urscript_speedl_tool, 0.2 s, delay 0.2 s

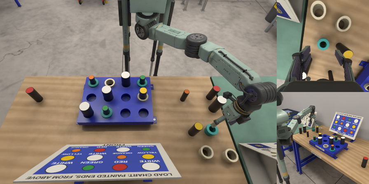R 400 634 253, 0 100 0, -96 0 -29, 75. Base. Camera 770, 3 84 54, 100 -3 0

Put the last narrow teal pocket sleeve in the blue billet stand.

speedl(in_tool([0.000, 0.006, 0.159, 0.00, 0.00, 0.00]), a=5)
rq_move(96)
set_base([0.000, 0.000, 0.00])
